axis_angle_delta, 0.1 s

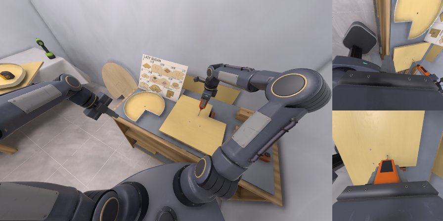R 454 -372 207, -1 0 -100, 75 -66 -1, 42. L 415 149 290, 1 -42 -91, 64 -69 33, 0. Base. Head -14 52. Camera 44 -18 739, 60 -15 -79, -24 -97 0

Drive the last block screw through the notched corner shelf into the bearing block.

right position: 0.0 0.0 -0.7; rotation: -0.15 -0.29 -0.95 0.5; gripper: 3.2
left position: 0.0 0.0 0.0
base: 0.0 0.0 0.0
